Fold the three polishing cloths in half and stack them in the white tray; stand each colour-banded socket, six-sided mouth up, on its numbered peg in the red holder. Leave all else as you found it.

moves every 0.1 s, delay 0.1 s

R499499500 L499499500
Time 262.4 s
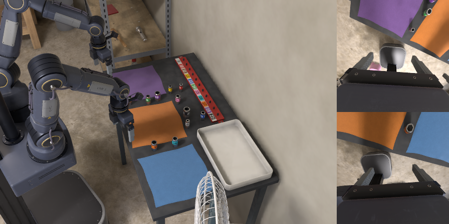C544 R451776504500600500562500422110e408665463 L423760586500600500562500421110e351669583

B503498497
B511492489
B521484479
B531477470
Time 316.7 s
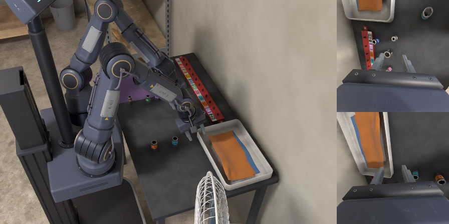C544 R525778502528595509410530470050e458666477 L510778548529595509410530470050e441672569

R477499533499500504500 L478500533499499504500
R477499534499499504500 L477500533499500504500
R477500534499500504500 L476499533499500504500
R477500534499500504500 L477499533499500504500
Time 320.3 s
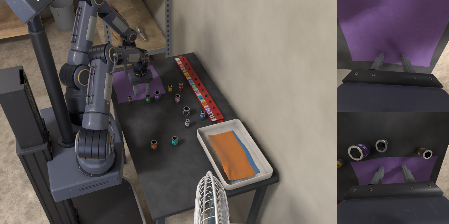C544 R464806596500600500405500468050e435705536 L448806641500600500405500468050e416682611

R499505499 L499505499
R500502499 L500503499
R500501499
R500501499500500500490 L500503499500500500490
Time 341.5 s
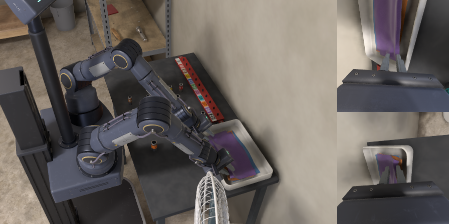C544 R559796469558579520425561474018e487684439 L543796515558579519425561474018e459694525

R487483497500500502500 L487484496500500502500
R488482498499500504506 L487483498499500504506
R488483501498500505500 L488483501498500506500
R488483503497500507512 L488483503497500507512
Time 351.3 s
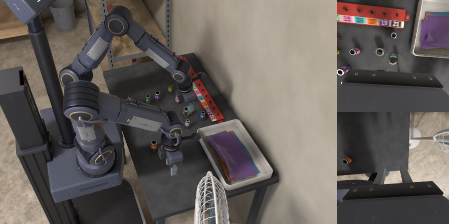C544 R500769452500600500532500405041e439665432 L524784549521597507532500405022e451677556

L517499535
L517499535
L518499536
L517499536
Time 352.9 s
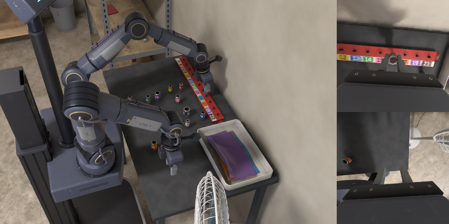C544 R500769452500600500532500405041e439665432 L546793590521597507532500405022e465696578

hold
L499501500
L500503499
L500504499
L499504500
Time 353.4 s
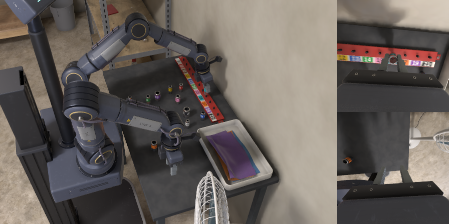C544 R500769452500600500532500405041e439665432 L546794589521597507532500405022e466697578

L499505501
L499505500
L499504500
L499504500
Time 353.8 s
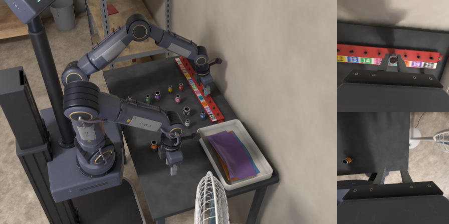C544 R500769452500600500532500405041e439665432 L546796589521597507532500405022e467698578

L499504500
L499504500
L499503500
L498502500
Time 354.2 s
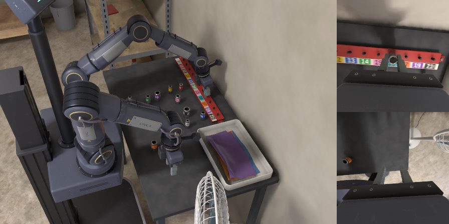C544 R500769452500600500532500405041e439665432 L546799589521597507532500405022e467699578

L498502500
hold
hold
L499502500500500501515
L499502500500500501509
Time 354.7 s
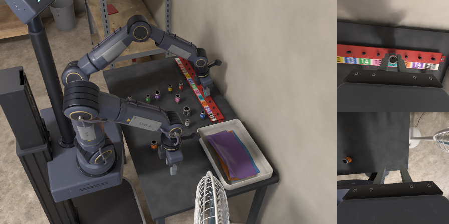C544 R500769452500600500532500405041e439665432 L546799589522597507532500405022e467700578

hold
hold
hold
hold
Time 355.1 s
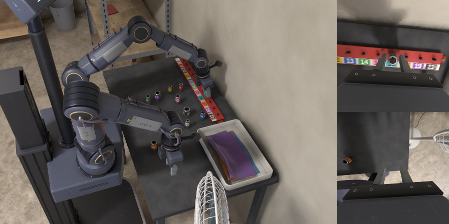C544 R500769452500600500532500405041e439665432 L546800589521598507532500405037e468700578

hold
hold
L499497500
L499492500
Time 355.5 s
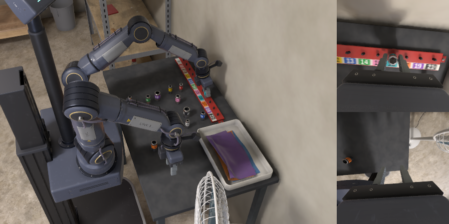C544 R500769452500600500532500405041e439665432 L546800589521598507532500405031e468700578

L499485500
L499478501
L494474499
L486473497
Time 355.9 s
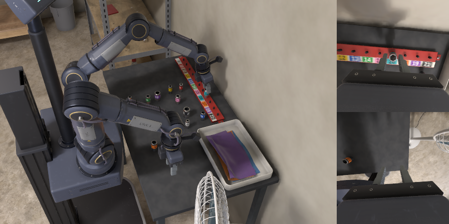C544 R500769452500600500532500405041e439665432 L546792589521598507532500405031e466697578

L476479495500500500509
L468490494
L464497493
L462500492
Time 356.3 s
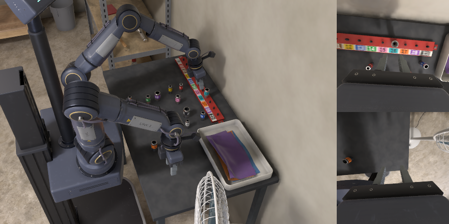C544 R500769452500600500532500405041e439665432 L535785587521597507532500405035e458687578

L462500491
L462499492
L464502493
L466509493
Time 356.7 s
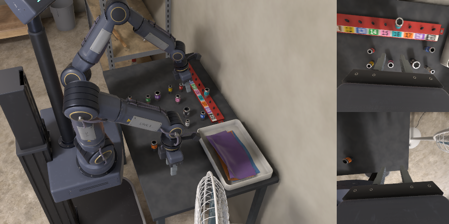C544 R500769452500600500532500405041e439665432 L518785583521597507532500405040e448678577

L475517495
L487524497
L495527499
L498523500
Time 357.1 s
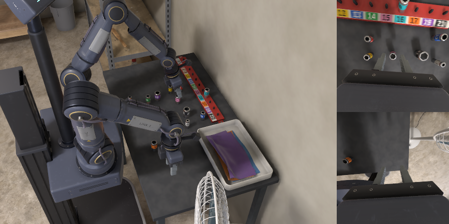C544 R500769452500600500532500405041e439665432 L510794581521598507532500405040e446676576

L499518500
L499512500
L499507500
hold
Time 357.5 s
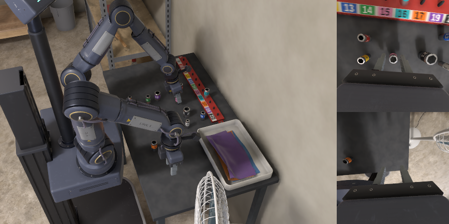C544 R500769452500600500532500405041e439665432 L510802581521598507532500405040e451680575

hold
L499499500500500499487
hold
hold
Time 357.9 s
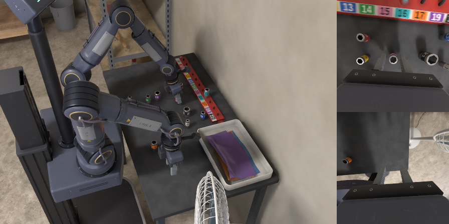C544 R500769452500600500532500405041e439665432 L510802581521597507532500405040e452681575

hold
hold
hold
L500499500500500500485
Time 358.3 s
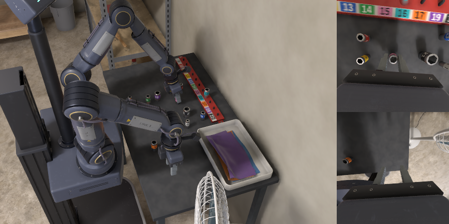C544 R500769452500600500532500405041e439665432 L510802581521597507532500405027e452681575

hold
hold
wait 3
L499494500
L499488501
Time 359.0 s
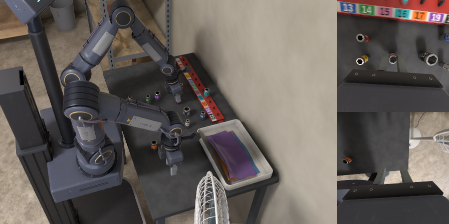C544 R500769452500600500532500405041e439665432 L510802581521597507532500405022e452681575

L499479500
L500472500
L502466502
L507467505e484492509
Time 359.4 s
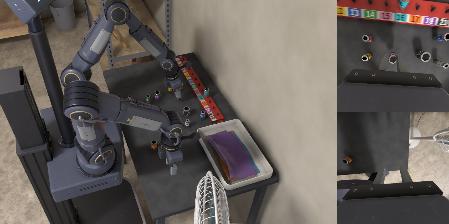C544 R500769452500600500532500405041e439665432 L510794581521597507532500405022e447677575

L518477511e497502511
L528490518e512511509
L532497520
L532499520
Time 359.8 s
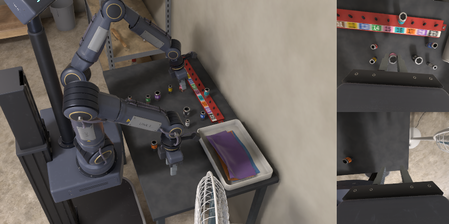C544 R500769452500600500532500405041e439665432 L518784586521597507532500405022e445677579

L532499519
L532500519
L532502520
L528506518
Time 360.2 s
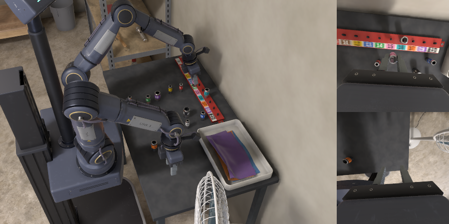C544 R500769452500600500532500405041e439665432 L532784595521598507532500405022e454685582

L520513512
L510518506
L503516502
L499511501
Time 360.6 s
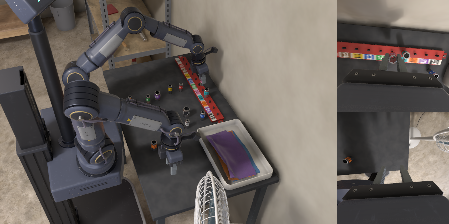C544 R500769452500600500532500405041e439665432 L542790600521598507532500405022e461694585

L498505500
L499501500
hold
hold
hold
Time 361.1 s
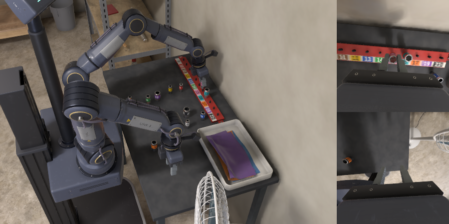C544 R500769452500600500532500405041e439665432 L542793600521597507532500405022e462696585

hold
hold
L500499499
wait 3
L498501500
L498503501
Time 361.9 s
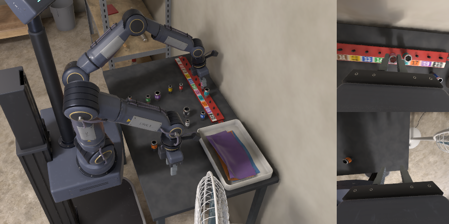C544 R500769452500600500532500405041e439665432 L542793600521597507532500405022e462696585

L498504501
L499504500
L499505500
L499505500
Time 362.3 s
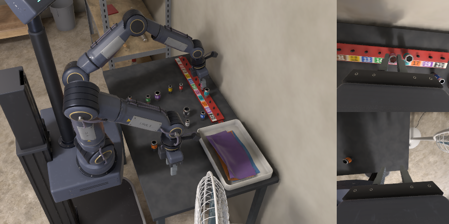C544 R500769452500600500532500405041e439665432 L542795600521597507532500405022e463697585

L499504500
L499504500
L498504500
L498503500
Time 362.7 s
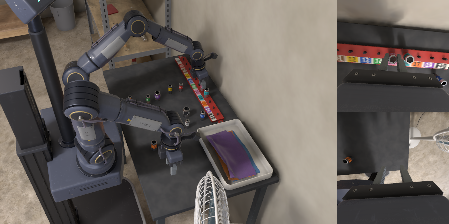C544 R500769452500600500532500405041e439665432 L542797600522597507532500405022e464698585

L498503500
L499502500
L499501500
hold
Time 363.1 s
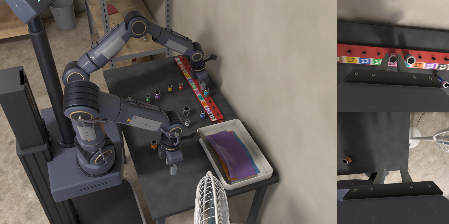C544 R500769452500600500532500405041e439665432 L542799600521597507532500405022e464699585

L499501500
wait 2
L499501500499500500515
L498501500499500500509
hold
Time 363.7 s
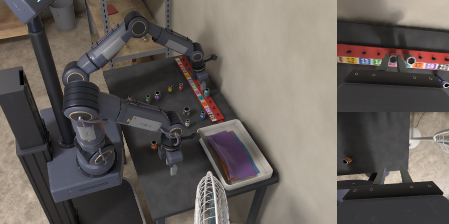C544 R500769452500600500532500405041e439665432 L542799600522597507532500405022e464699585

hold
hold
hold
L500496500
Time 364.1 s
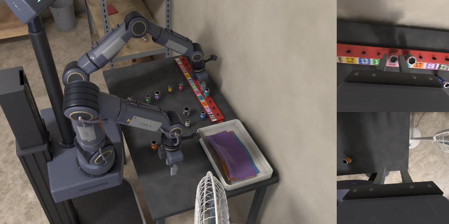C544 R500769452500600500532500405041e439665432 L542799600521597507532499405031e464699586

L500492500
L499485499
L499477500
L494473501
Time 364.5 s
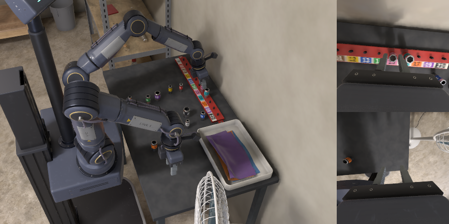C544 R500769452500600500532500405041e439665432 L542795600521597507532499405031e463698585

L486474501
L477481502501500499505
L470490504
L465497505
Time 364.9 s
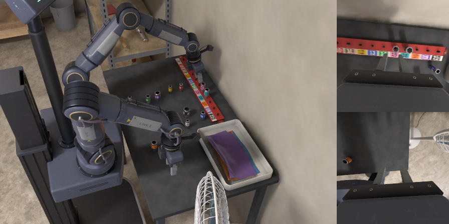C544 R500769452500600500532500405041e439665432 L535786601523597507532500405032e456689585

L464499505500500499500
L465503504
L468509504500500499500
L477516503
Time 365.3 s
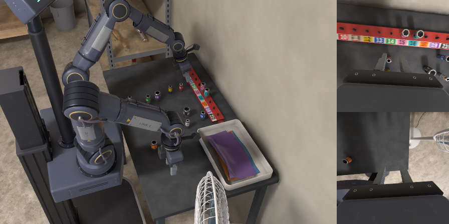C544 R500768452500600500532500405041e439665432 L520786603524597508532499405036e446681587

L486525502
L495527500
L498523500
L499517500
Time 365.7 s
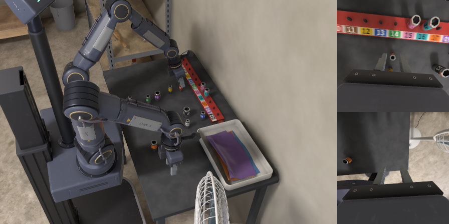C544 R500769452500600500532500405041e439665432 L515797603524597508532499405036e447683589

L499513500
L499507500
L499502500
hold
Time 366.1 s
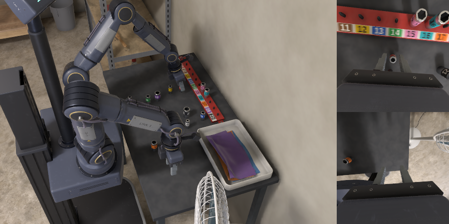C544 R500769452500600500532500405041e439665432 L515802604524597508532499405036e450686589

L500500500501500500487
hold
hold
hold
hold
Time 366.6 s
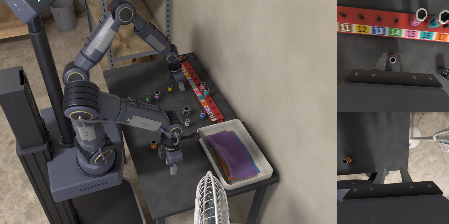C544 R500769452500600500532500405041e439665432 L515802604524597508532500405027e451686589

hold
L499499499500500499486
hold
L499499500
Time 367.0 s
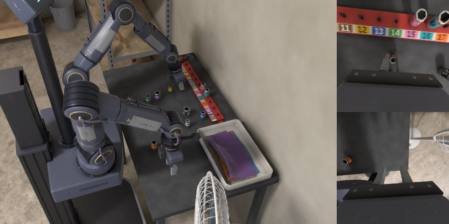C544 R500769452500600500532500405041e439665432 L515802603524597508532500405018e451686589

hold
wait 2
L499494500
L499488500
L499482500
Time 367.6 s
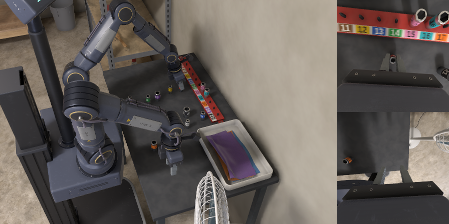C544 R500769452500600500532500405041e439665432 L515801604525597509532500405017e450685589

L499476500
L500469502
L500466506
L502474518
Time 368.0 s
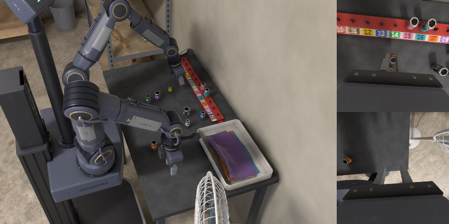C544 R500769452500600500532500405041e439665432 L515791604525596509532500405017e445680588

L505486531
L506495538
L506499538
L506499539500500500500
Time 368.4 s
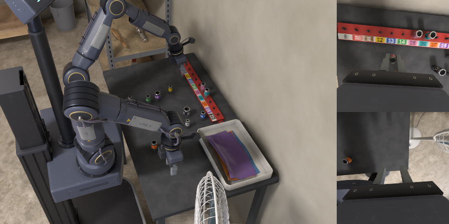C544 R500769452500600500532500405041e439665432 L517784616524597508532500405017e442681593

L506499539
L506499539
L506500539
L507499539
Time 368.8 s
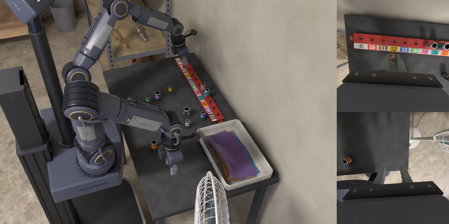C544 R500768452500600500532500405041e439665432 L520784633524597508532500405017e444688601

L507500538
L505504534
L504508529
L503513519
